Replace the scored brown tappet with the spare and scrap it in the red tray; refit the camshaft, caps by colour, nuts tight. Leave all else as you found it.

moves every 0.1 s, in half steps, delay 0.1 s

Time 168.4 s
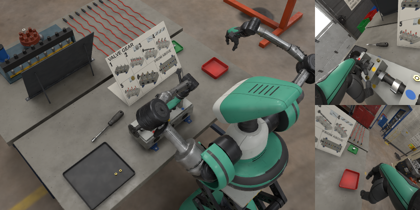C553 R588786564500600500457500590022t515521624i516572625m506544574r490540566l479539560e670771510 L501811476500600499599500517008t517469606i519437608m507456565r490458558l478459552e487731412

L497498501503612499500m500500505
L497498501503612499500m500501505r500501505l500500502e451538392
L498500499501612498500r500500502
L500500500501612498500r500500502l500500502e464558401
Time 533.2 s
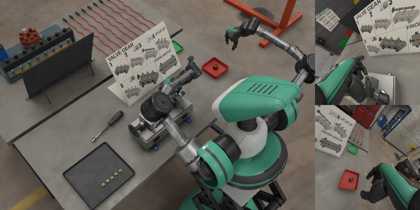C553 R588786566500600500457500590023t515521625i515573625m506544574r490540566l479539559e670772511 L508811505500600501600500497006t517468607i518437608m507456574r490460566l479461559e493741432

L504500500498388499500t501502499i501505500e539556562
L502500501497416501500i501505500e521554540
L501502498497460501500t500502499i500501499
Lt500497499i500502498m500500499r500500499
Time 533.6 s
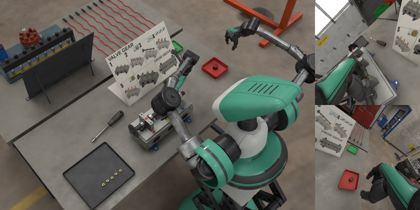C553 R588787566500600500457500590023t515521625i515573625m506544574r490540566l479539559e670772511 L508811505500600501573500569003t518468606i519444608m507456574r490460566l479461559e501751444

Lt501493498i501504497m500500497r500500497l501500497
Lt501494497i501505497
Lt500495498i501505498m500500497r500500497
L500500500500512500500t499498499i500504498m500500497r500500497l501500498
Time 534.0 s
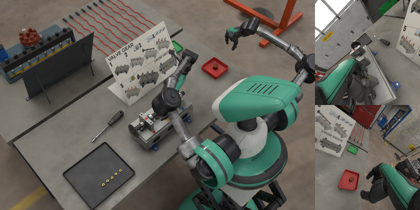C553 R588786565500600500457500590023t515521625i515573625m506544574r490540566l479539559e670772511 L509811505500600500572500570001t518466606i519443607m507456572r490460563l479461557e501751444

L500498500501552498500m500500497l500500498e487470478
L498498499501590498500t500498499m500500497r500500497l500500498e475450459
L496498499500608500500m500500497r500499498l500499498
L497498501500612500500t501497499i501504498m500500497r500499498
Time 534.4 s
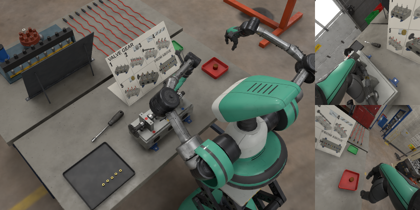C553 R588786565500600500457500590023t515521625i515573625m506544574r490540566l479539559e670772511 L508811505500600500595500531000t518465606i519444608m507456568r490460560l479461554e495744436

L497498501500614500500t500496498i501505497m500500497r500499498l500499498
L497498501500614500500t500495498i501506497r500499498
L499498502500612500500i501507497m500499498l500499498e438508421
L499498502501612498500t500494497i501507496r500499499
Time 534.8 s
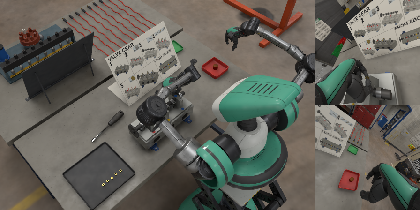C553 R588787565500600500457500590023t515521625i515573625m506544574r490540566l479539559e670772511 L508811505500600500586500449000t518465606i519444608m507456564r490459557l478459552e482743420

L501498503501612498500r500499499e444530421
L501498503501610498500t500493497i502508495
L501498503501602498500r499499499
L501498503501594498500
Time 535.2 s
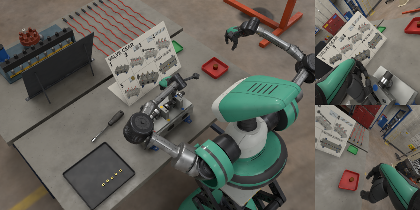C553 R587786565500600500457500590023t515521625i515573625m506544574r490540566l479539559e670772511 L507811506500600500522500402000t518465606i519444608m507455563r490458556l478458551e471751406

L501498503501590498500
L503498503501590498500
L502498501502592501500
L502498501502598501500
